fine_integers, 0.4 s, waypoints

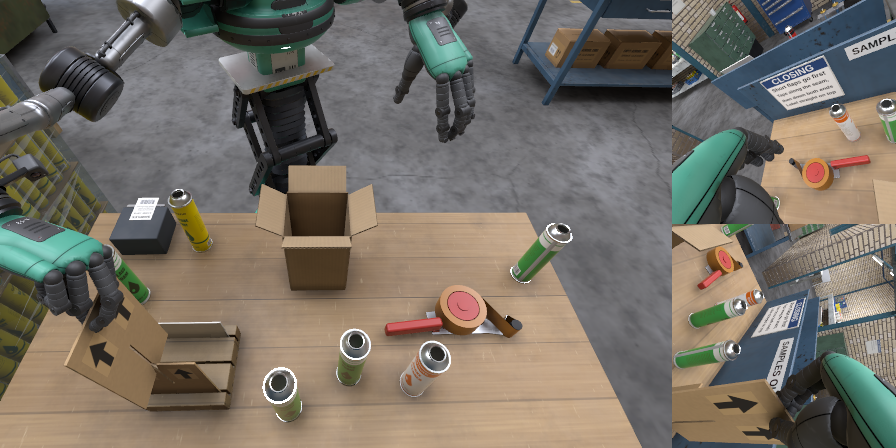R 594 -533 394, 50 -19 -85, 50 86 11, 0, tips 15 39 124, 24 52 125, 6 53 125, -10 43 56, -22 41 51. L 553 -7 471, 0 0 -100, -100 0 0, 96, tips 15 12 123, 21 -106 124, 4 -106 125, -13 -107 122, -28 -104 102. Base. Camera 876 -387 784, -51 35 -78, 53 84 3
59389,-53326,39408,7172,24808,-587,0,1515,3932,12401,2380,5190,12539,574,5335,12464,-1003,4297,5560,-2182,4148,5065,55294,-711,47087,22208,-22199,-34,9600,1511,1201,12308,2106,-10571,12422,400,-10625,12528,-1251,-10686,12156,-2812,-10442,10219,0,0,0

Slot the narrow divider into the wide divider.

59509,-53522,31159,7169,24807,-594,0,1707,5230,11958,2170,4429,12259,540,4735,12163,-1036,4240,5579,-2113,4067,5117,55263,-711,47103,22212,-22202,-33,9600,1511,1201,12308,2106,-10571,12422,400,-10625,12528,-1251,-10686,12156,-2812,-10442,10219,-3,-3,0
